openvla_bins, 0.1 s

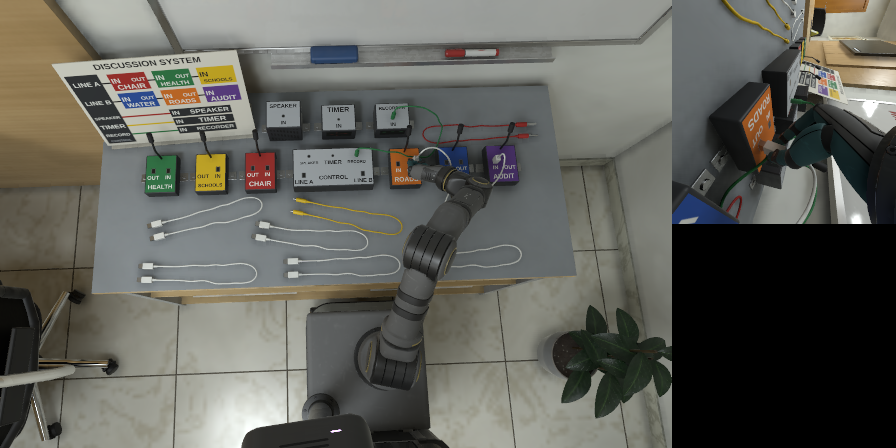R 213 -169 1294, -9 -53 84, -99 -5 -13, 3, tips 12 26 106, 14 45 106, 5 38 53. Base. Camera 1280, 2 -23 -97

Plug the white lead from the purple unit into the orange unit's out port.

128 128 128 128 128 128 0 128 128 128 128 128 128 128 128 128 128 128 128
